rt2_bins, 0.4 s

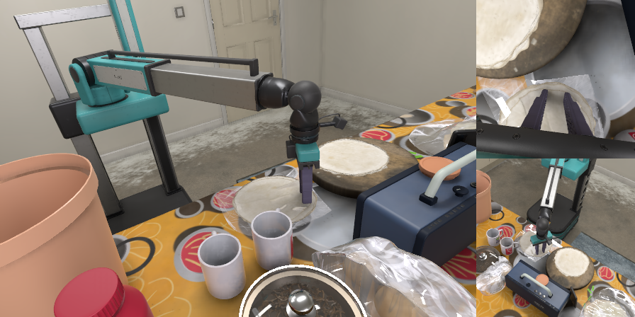R 853 374 768, 0 0 -100, 85 -52 0, 34. Camera 1330 -21 1246, -79 35 -50, 47 87 -12

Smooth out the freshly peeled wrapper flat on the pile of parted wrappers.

0 128 128 154 128 128 128 135
